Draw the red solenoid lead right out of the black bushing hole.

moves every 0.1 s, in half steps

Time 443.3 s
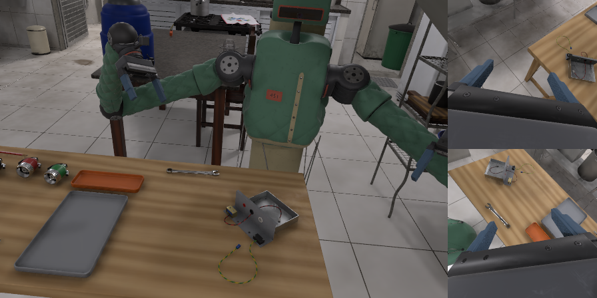C531 R452597471545565438444466424110e389652581 L618599379443564449440509579110e714653465

R501498502500500500491 L501498502
R514504492497494503500
R533514476494486511487
R549522463492480517500 L503498501
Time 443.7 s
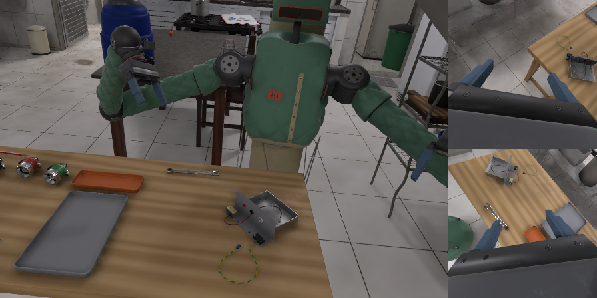C531 R456599467545566440452461421089e390653578 L617599379443565449440509579110e714653465

R559528456489476520488
R566532451487472521500e522526422
R566532451487472521487e527530418
R564534452487472521500
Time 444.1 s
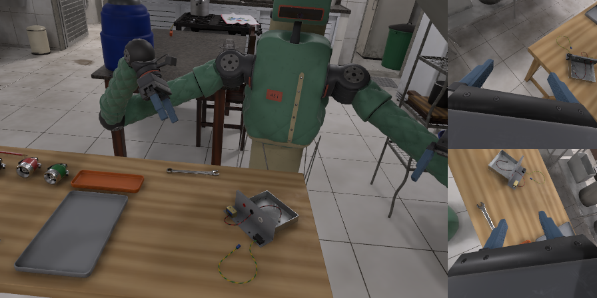C531 R470607456547568443476448418064e394656564 L617599378443565449440509579110e714653465

R566536451487470521488
R565534449487470521500
R563534450487472521500
R562534453487474521500
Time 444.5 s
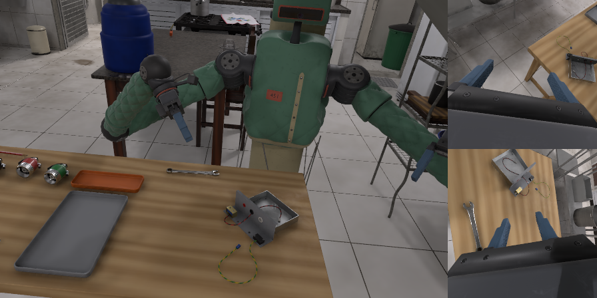C531 R484615445548571448503439421052e400660548 L618599378443565449440509579110e714653465

R562536453487472521500
R556532458488474518500e537522440
R546526466489480516497e533518450
R528516479494488511497e522512466
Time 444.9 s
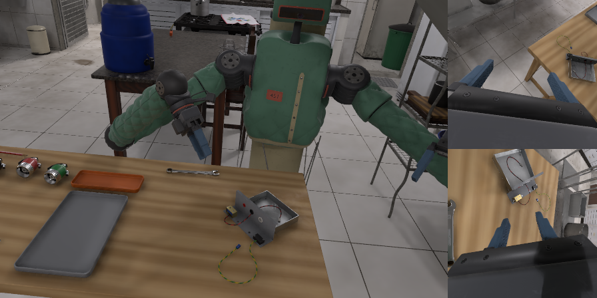C531 R496622436547573450525435428051e407664536 L618599378443565449440509579110e714653465

R510504493497494503497e510506487
Re505504496
hold
R499498503
hold
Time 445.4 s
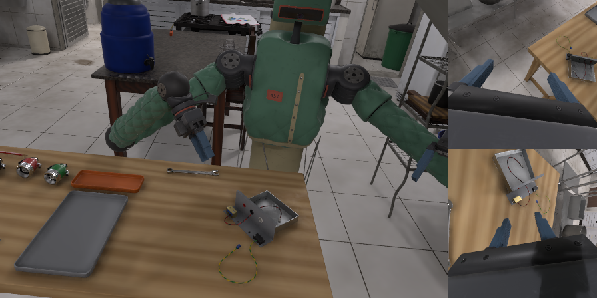C531 R497623436548573451526435429049e408664535 L618599378443564449440509579110e715653465

hold
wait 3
R498496505
R498494505
hold
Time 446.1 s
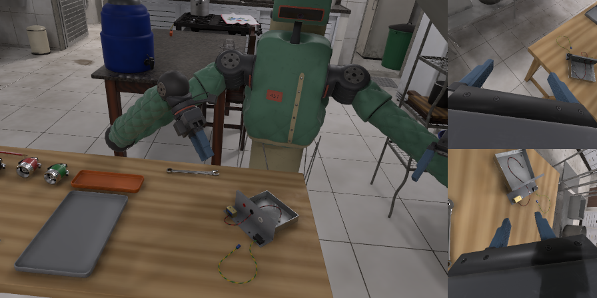C531 R496622436548573451526435429049e407664535 L618599378443564449440509579110e715653465

hold
hold
Re493486503
Re474464516
Re464446523
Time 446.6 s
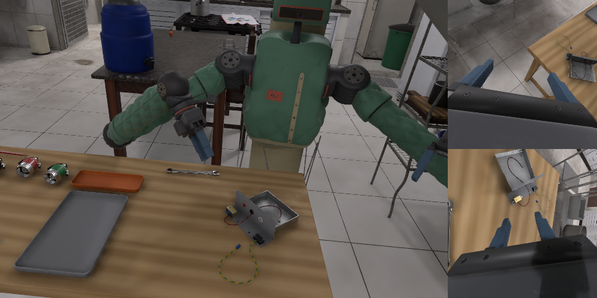C531 R496622436547573450526435429049e404659537 L618599378443565449440509579110e714653465

R499498503e464442523
Re468440521
R499496503500500500500e471444519
R499496503e475444518
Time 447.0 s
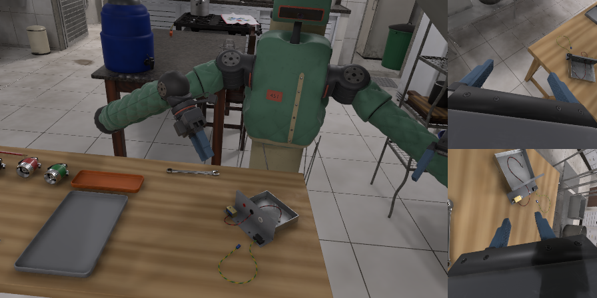C531 R496622436547573450526435429049e397646542 L618599378443565449440509579110e715653465

Re477446517
Re481448515
Re482450514
Re485448511
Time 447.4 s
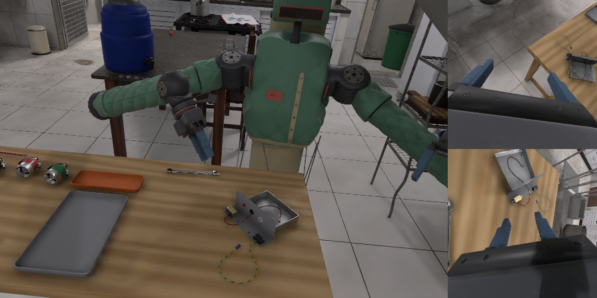C531 R496622436547573450526435429049e391633547 L618599378443565449440509579110e715653465

Re487452510
Re489454509
Re491454509
Re494456505
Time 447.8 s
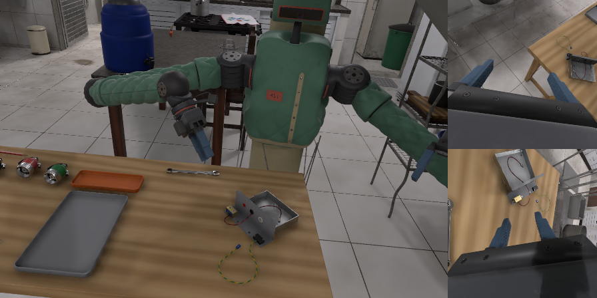C531 R496623436547573450526435429049e388622550 L618599378443565449440509579110e714653465

Re494460505
R499498503e495472504
Re499484498
hold
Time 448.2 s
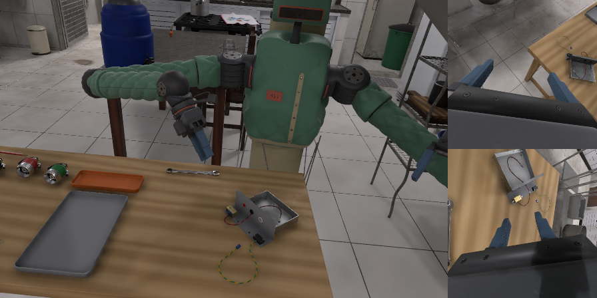C531 R496622436547573450526435429049e387614552 L618599378443564449440509579110e714653465

hold
hold
hold
R516508486498498505491
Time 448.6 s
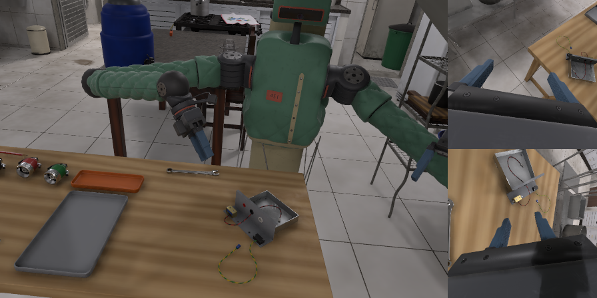C531 R496623436547573450527435429049e387614552 L618599379443565449440509579110e714653465

R535522469495494509481
R548532459493492510500
R552538455494492511470
R553542452494492511500
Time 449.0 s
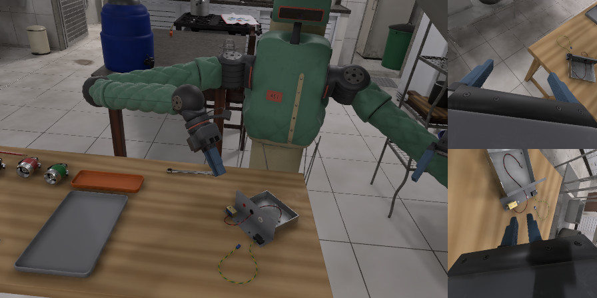C531 R507631426544575450536434434019e392618539 L618599378443565449440509579110e714653465

R551544453493492510500
R549548457493492510500
R546550456493492510500
R542554457494492511500e539524439
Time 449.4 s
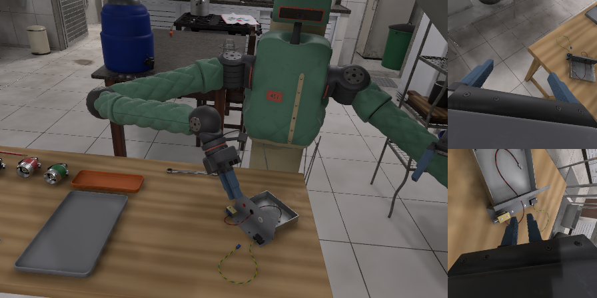C531 R518642416542576450545435439019e399623525 L618599378443565449440509579110e714653465

R539556461495492509500e536522447
R531544471496496506500
R519532478
R513522485
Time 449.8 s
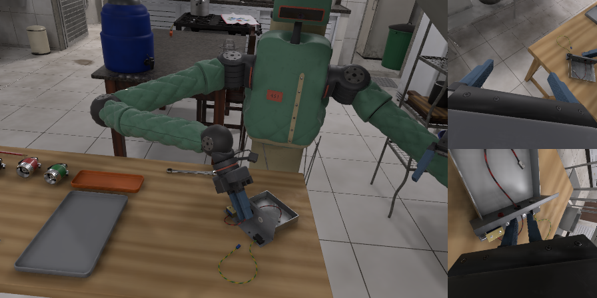C531 R524652409540576449549435442019e405626517 L618599378443564449440509579110e715653465

R507514490499500498481
R503506497
hold
hold
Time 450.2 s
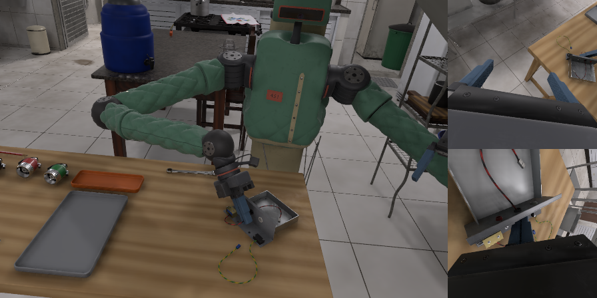C531 R525654408541576449549435442000e406628516 L618599378443564449440509579110e715653465

hold
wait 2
R488498499503504497500
R476496495506510493500
R461496496510518489500
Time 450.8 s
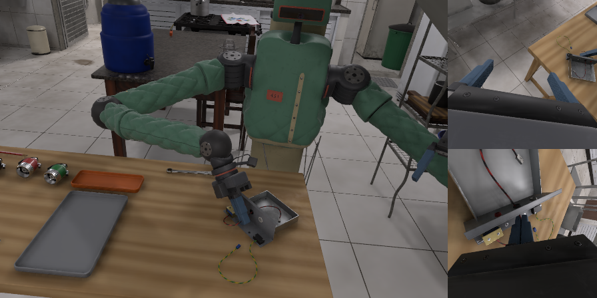C531 R523653407541576449545435439000e406628517 L618599378443564449440509579110e715653465

R451496493513524485500
R445496494514526483500
R447496493514526483500
R447496495512524484500
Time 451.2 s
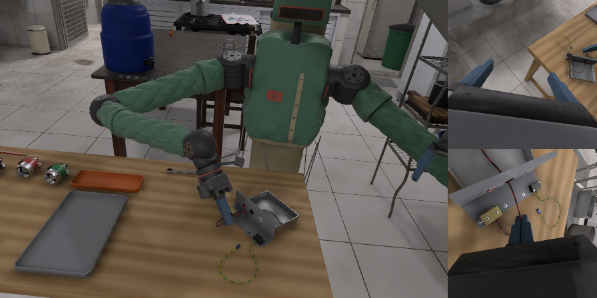C531 R512653405541577450525438425000e402629522 L618599378443564449440509579110e715653465

R453498497511522484500
R462498497508518488500
R473498499506514493510
R485498500505506496508
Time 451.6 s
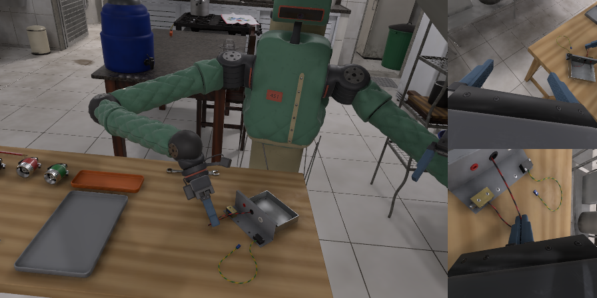C531 R503653404540576450509442419000e400630526 L618599378443564449440509579110e715653465

R494498501501502497500
hold
hold
hold
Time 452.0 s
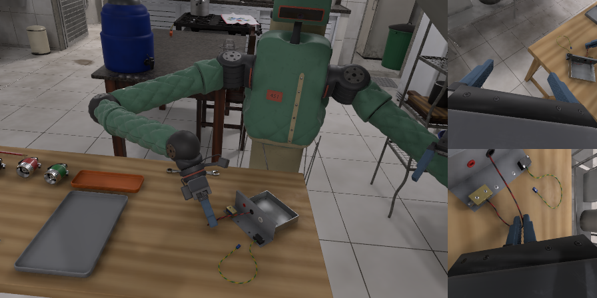C531 R503653404541576450507442419007e400630527 L618599378443565449440509579110e715653465

hold
hold
hold
hold
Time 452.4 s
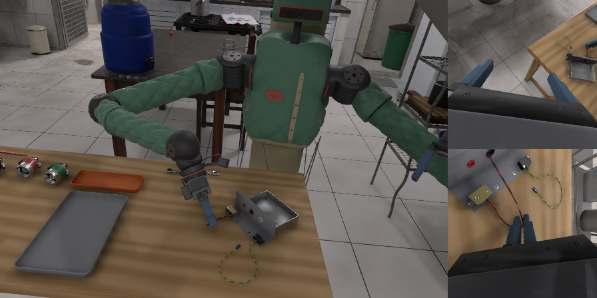C531 R503653404541576450507442419007e400630527 L618599378443564449440509579110e715653465

hold
hold
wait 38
R499496503500500500513
hold
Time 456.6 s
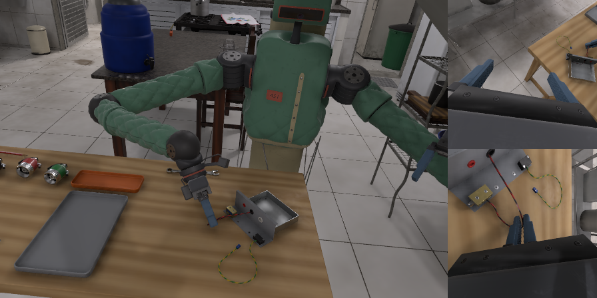C531 R503653404541576450507443419013e400630527 L618599378443564449440509579110e715653465

hold
hold
hold
hold
